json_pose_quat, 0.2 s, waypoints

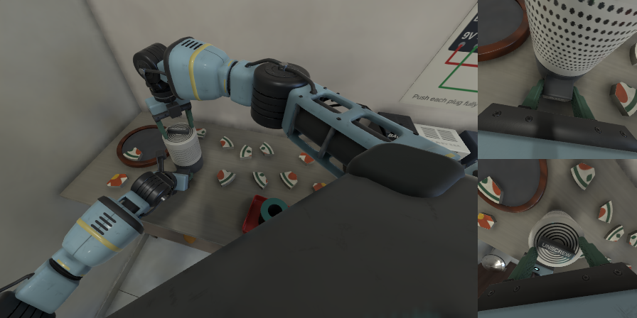R 647 -89 948, 0 0 -100, 10 -100 0, 80. L 589 -44 786, 56 -42 -72, -61 -80 -1, 50. Base. Head -30 51. Camera 158 -38 1351, 54 -31 -78, -50 -87 0
{"right": {"position": [0.647, -0.089, 0.948], "rotation": [0.001, 0.999, 0.049, -0.002], "gripper": 0.080}, "left": {"position": [0.589, -0.044, 0.786], "rotation": [0.117, 0.878, -0.298, 0.357], "gripper": 0.050}, "base": [0.000, 0.000, 0.000], "head": [-0.521, 0.894]}

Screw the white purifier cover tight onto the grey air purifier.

{"right": {"rotation": [0.002, 0.959, 0.284, -0.002], "gripper": 0.040}, "left": {"position": [0.589, -0.045, 0.786], "rotation": [0.117, 0.878, -0.299, 0.356], "gripper": 0.040}, "head": [-0.520, 0.894]}
